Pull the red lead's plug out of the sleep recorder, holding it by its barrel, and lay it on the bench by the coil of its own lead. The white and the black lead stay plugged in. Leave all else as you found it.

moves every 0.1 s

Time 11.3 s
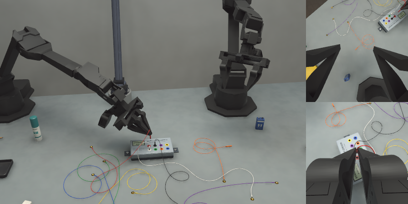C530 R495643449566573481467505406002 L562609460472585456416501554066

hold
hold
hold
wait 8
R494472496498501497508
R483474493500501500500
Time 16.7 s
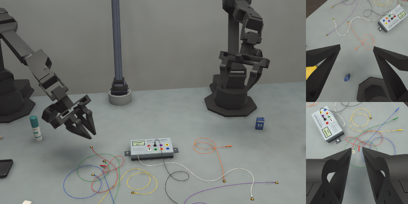C530 R451636437557579476454507411022 L562609460473585456416501554066

hold
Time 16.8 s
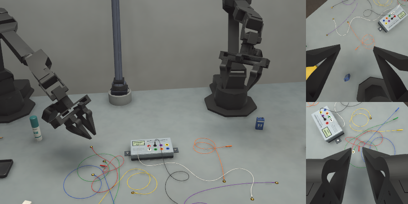C530 R451636437557579476454507411022 L562609460473585456416501554066

done
